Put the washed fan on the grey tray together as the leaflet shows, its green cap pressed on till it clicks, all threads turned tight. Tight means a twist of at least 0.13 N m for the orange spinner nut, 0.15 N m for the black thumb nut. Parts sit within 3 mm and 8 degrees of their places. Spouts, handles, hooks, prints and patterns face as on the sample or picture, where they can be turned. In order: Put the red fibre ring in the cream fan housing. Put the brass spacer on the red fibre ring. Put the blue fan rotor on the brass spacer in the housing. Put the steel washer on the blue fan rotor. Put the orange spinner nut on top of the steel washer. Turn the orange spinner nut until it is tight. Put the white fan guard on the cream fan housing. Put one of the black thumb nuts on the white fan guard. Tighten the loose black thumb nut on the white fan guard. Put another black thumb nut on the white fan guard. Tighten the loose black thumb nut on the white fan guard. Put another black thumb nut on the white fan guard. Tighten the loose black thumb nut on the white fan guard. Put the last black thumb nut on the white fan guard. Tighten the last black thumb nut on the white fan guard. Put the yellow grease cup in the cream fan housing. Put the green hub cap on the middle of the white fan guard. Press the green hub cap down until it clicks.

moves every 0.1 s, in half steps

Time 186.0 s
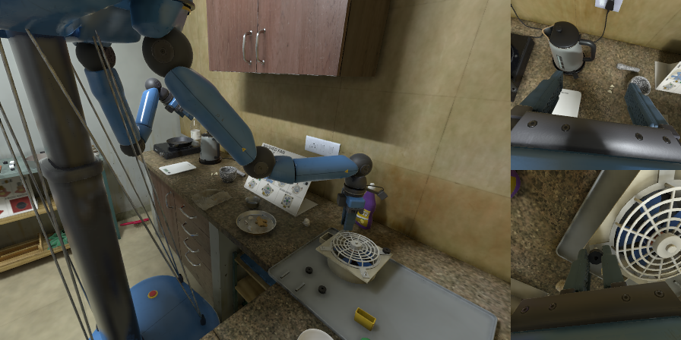C522 R582624427500600500495500400022e503561418 L407560583553571547567500426094e367578503

R501510498
hold
R500500500
hold
hold
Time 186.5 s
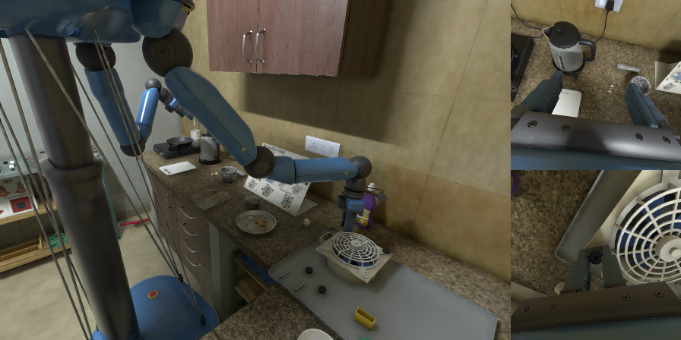C522 R583626427500600500495500400022e503561418 L407560583553571547567500426094e367578503

R500504500
R500506500
R500504500
hold
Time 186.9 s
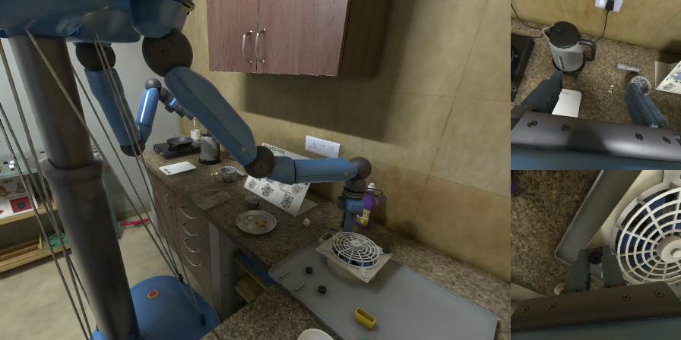C522 R583627427500600500495500400022e503561418 L407560583553571547567500426094e367578503

hold
R500502500500538500500
R500502500500578500500
R500502500500598500500
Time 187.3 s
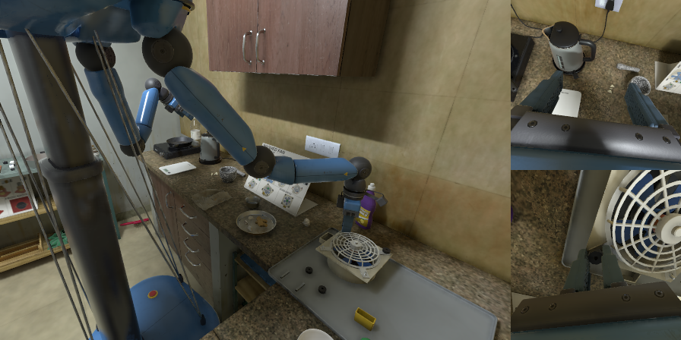C522 R583627427500600500458500409022e503561418 L407560583553571547567500426094e367578503

R500502500500604500500
R500502500500608500500
R500502500500610500500
R500502500500610500500
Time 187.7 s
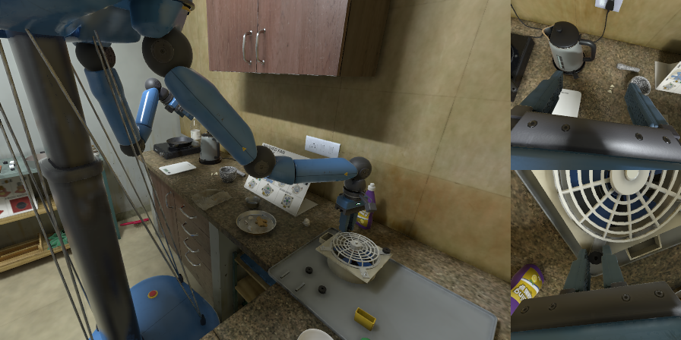C522 R583627427500600500409500458022e503561418 L407560583553571547567500426094e367578503

R500502500500610500500
R500502500500610500500
R500502500500610500500
R500502500500610500500
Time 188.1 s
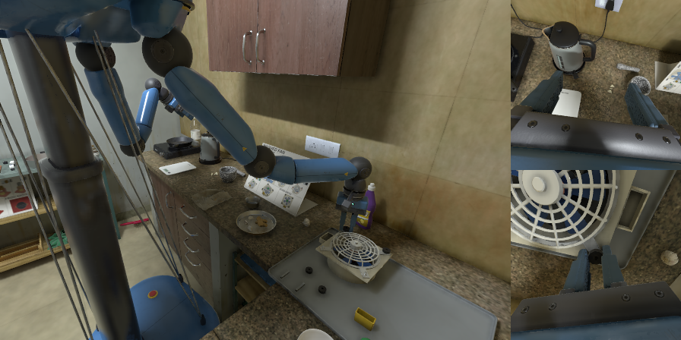C522 R583627427500600500408500539022e504561418 L407560583553571547567500426094e367578503

R500502500500610500500
R500502500500610500500
R498502499500610500500
R498502499500610500500
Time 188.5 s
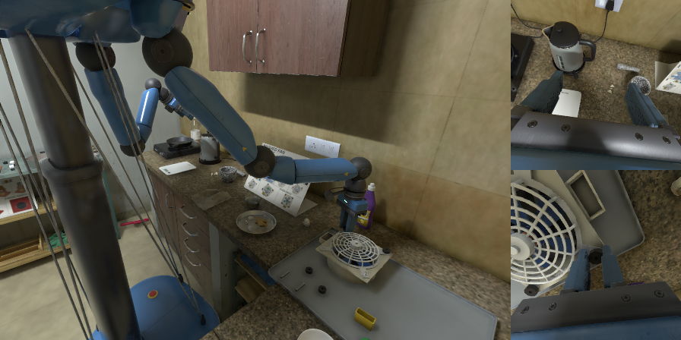C522 R583627427500600500477500597022e504561418 L407560583553571547567500426094e367578503

R500502500500610500500
R500502500498610499500
R500502500498610499500
R500502500500608500500
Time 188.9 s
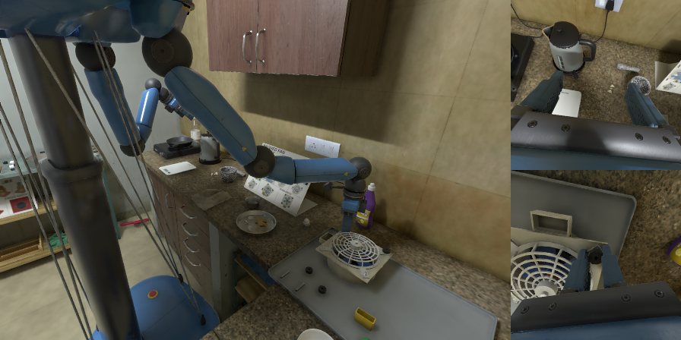C522 R583627427500600500556500583022e504561418 L407560583553570547567500426094e367578503

R500502500500608500500
R500502500500610500500
R500502500500610500500
R500502500500608500500
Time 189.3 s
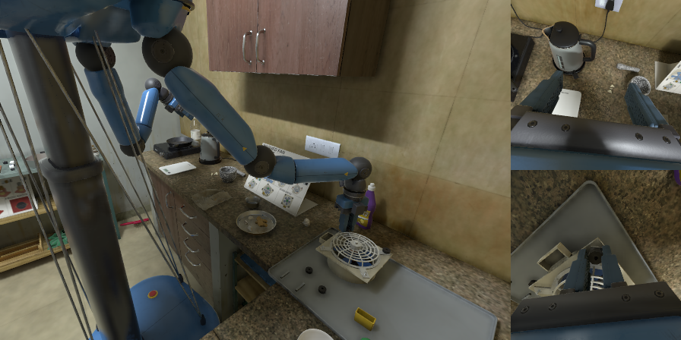C522 R583627427500600500599500515022e504561418 L407560583553570547567500426094e367578503

R500502500501608498500
R500502500501610498500
R500502500500608500500
R500502500500600500500
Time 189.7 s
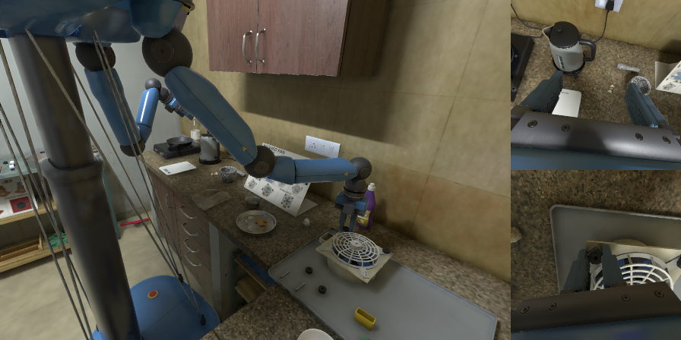C522 R583627427500600500579500438022e504561418 L407560583553571547567500426094e367578503

R500502500500588500500
R500502500500554500500
hold
hold
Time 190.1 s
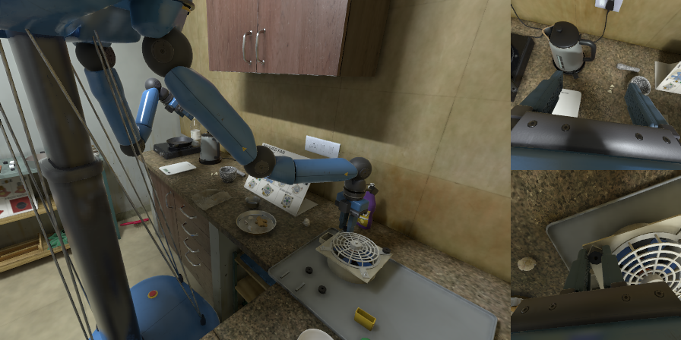C522 R583627427500600500555500416022e504561418 L407560583553571547567500426094e367578503

R500502500500500500500
hold
R500502500500500500510
R500502500500498500504
R500500500
R500486500
R500474500500494500500
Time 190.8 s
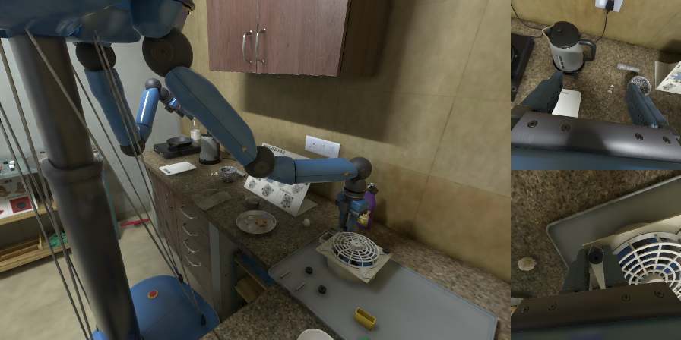C522 R583626427500600500554500416026e503561418 L408560583553571547567500426094e367578503

R500478500500462500500
R498492499500426500500
R500498500500404500500
R500500500500396500500
